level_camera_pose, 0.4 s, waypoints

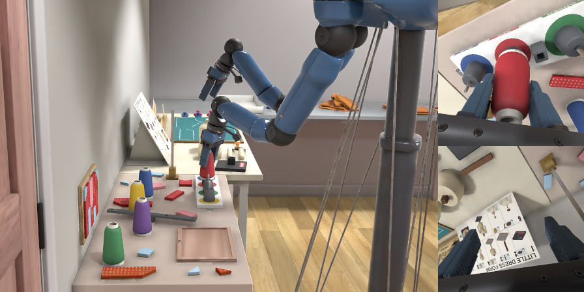R -37 322 2248, -44 88 19, -39 0 -92, 94. L -30 539 2013, -21 97 12, -50 0 -87, 50. Base. Camera 646, 1 23 97, 100 -2 0
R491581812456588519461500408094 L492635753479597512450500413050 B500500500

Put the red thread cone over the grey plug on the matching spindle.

L493641753479597512450500413072
